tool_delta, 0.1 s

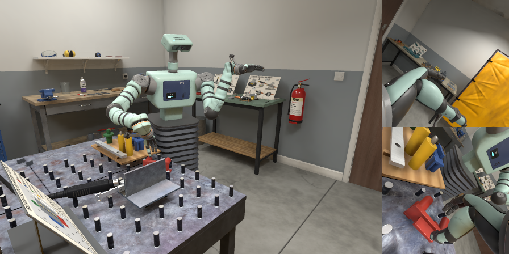R -192 432 1058, 14 99 -1, 15 -1 99, 50, tips 13 8 105, 18 70 106, 4 70 106. L 323 47 1244, -5 8 -100, -100 5 5, 81, tips 13 10 103, 18 -89 104, 3 -89 105. Base. Camera 1313, 0 28 96, 100 1 0

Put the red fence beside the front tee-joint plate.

R500500506500500500501t500500500i500500500m500500500 L500500500t500500500 B500500500
